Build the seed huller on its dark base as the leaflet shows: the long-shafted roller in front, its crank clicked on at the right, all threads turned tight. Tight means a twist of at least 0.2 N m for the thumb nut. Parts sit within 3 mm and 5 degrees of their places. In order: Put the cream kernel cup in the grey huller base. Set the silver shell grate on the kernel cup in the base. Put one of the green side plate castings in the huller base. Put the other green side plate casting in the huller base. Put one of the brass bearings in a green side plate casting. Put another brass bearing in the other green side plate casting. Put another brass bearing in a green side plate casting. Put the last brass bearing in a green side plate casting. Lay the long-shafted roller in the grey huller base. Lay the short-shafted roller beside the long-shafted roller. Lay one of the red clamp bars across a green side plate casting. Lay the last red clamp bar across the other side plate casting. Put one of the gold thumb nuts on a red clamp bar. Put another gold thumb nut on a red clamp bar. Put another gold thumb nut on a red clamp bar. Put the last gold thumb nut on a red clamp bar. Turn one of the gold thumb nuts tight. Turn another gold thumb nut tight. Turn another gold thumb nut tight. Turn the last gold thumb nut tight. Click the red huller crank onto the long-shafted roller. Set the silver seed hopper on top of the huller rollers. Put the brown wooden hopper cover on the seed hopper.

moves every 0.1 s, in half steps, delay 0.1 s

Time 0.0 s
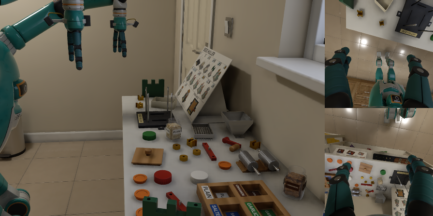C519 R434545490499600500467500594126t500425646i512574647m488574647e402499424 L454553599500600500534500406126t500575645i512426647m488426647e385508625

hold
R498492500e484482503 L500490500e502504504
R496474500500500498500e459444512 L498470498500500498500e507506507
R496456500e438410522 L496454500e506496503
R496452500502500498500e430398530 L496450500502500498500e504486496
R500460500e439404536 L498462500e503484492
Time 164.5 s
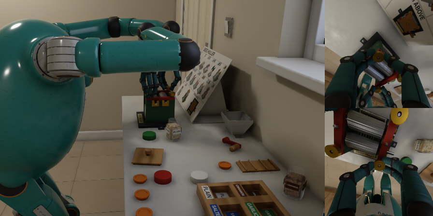C519 R485586547501600503528502404015t500483645i512515645m488515646e515536478 L506586575498600497564499423016t500518646i512484646m488485647e445529617

R502498498502622504500t500514494i500493497m500492497 L500498502498620496500t500497499i500500499
R502498498502620504500i500494498m500493498 L500500502498620496500i500499500m500501499
R500498498502620504500t500513495 L500500502498620496500
R500498498502622502500 L500498502498620496500t500495498i500501500
R500498498502620502500t500512495i500495498m500493498 L500500502498618496500t500493497i500503499m500503499
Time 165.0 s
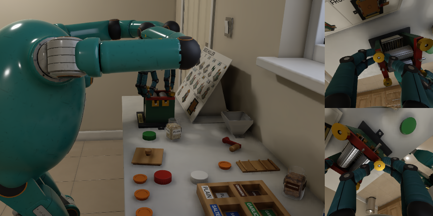C519 R486585547501600503426503433016t500482645i512515645m488516646e515535478 L506586575497600497458496409018t500519646i512484646m488485646e445531618

R500498498502618504500e500490496 L500500502498620496500t500492497i500504499m500504499
R500498500502620504500t500511495m500494498 L500498502498620496500t500491497
R498498500502620504500 L502498502496620496500t500491497i500504499m500505499
R498498500502620504500t500511496 L502500502496620496500
R498498500502610502500t500509497i500496499m500495498 L502498500498610496500t500494498i500503499m500504499
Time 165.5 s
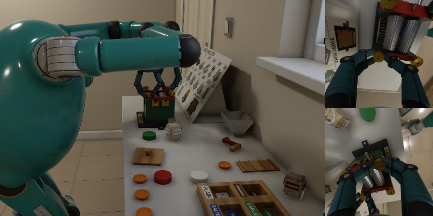C519 R486586547501600502407500538016t500482645i512515645m488516646e515534478 L506586575497600497400497498016t500518646i512485646m488486646e445533618

R498498502502568502500t500503499i500499499m500498499 L502498500500568498500t500498500i500501500m500501500
R498498502502516500500t500499500i500501500m500501500 L502498500500516498500t500501500i500499500m500499500
R500498500500454498500t500498500i500502500m500502500 L500498500500454500500t500502500i500497500m500497500
R500498500498406498500t500498499i500504500m500504500 L500500500502406504500t500503500i500496500m500496500e498490500
R500500500498386498500t500498499 L500500500502386504500t500503500i500496500m500496500
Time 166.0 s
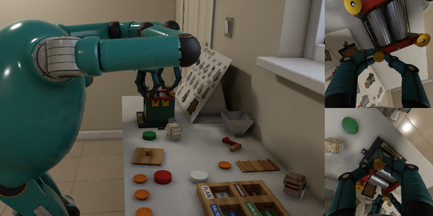C519 R486585547502600503415500552020t500479646i512517646m488518646e515534477 L506586575498600497401498514020t500521646i512483646m488484646e445532617

R500502500498382496500 L500500500502382504500
R500502500498382496500t500499500m500502500 L500500500502382504500t500501499m500497500
R500500500498380496500i500502501 L500500500502380504500i500499500
R500500500498380496500t500499501 L500500500502380504500i500499500m500498500
R500500500498380496500i500502501e500496500 L500500500504380504500i500499500
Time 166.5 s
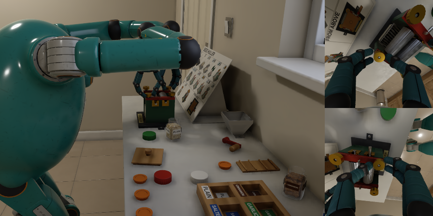C519 R486585547501600503415503447025t500478645i512520646m488521646e515536478 L506586576498600497443496418027t500523645i512479646m488479647e445531618

R500500500498380496500 L500500500504380504500i500499500
R502498500498382496500 L500500500502382504500
R500500500498382496500 L500500500502382504500e498488500
R500500500498382496500 L500500500502382504500
R500500500498380496500 L500500500502382504500
